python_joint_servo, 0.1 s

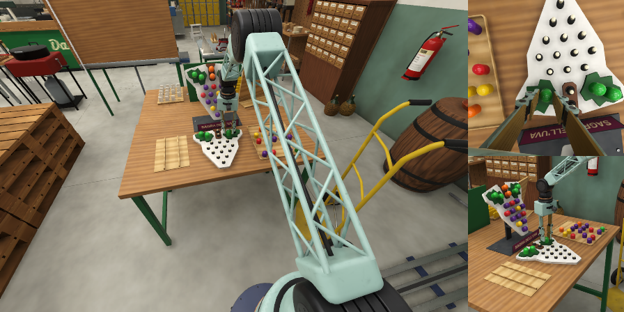R joints 0 59 69 0 51 18, 1008 -1 888, 0 0 -100, 31 95 0, 39. Torso joints 158. Camera 60 191 1591, 69 -17 -70, -23 -97 0
arm.servo_j([0.001, 1.029, 1.210, 0.000, 0.899, 0.316])
arm.gripper.move(0.039)
torso.move(0.158)

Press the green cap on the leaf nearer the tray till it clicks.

arm.servo_j([0.001, 1.020, 1.211, -0.001, 0.906, 0.316])
arm.gripper.move(0.047)
